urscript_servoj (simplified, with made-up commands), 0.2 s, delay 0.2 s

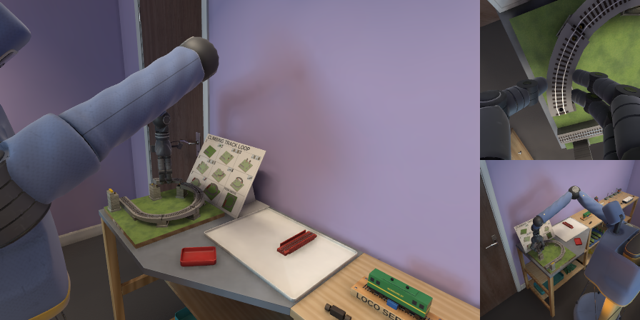R joints 118 -10 -110 90 -66 27 -56, 642 305 109, 0 -1 -100, -38 -92 1, 32, tips 0 -28 176, 15 26 178, -15 26 178. Torso joints 604. Camera 98 -824 566, 63 72 -29, 76 -66 2
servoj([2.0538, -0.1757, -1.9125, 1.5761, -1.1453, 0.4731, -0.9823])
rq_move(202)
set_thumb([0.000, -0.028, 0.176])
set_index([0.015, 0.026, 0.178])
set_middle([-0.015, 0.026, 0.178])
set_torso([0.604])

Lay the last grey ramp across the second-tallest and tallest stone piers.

servoj([2.0466, -0.1829, -1.9192, 1.5755, -1.1442, 0.4669, -0.9872])
rq_move(227)
set_thumb([0.000, -0.014, 0.172])
set_index([0.015, 0.014, 0.175])
set_middle([-0.015, 0.014, 0.174])
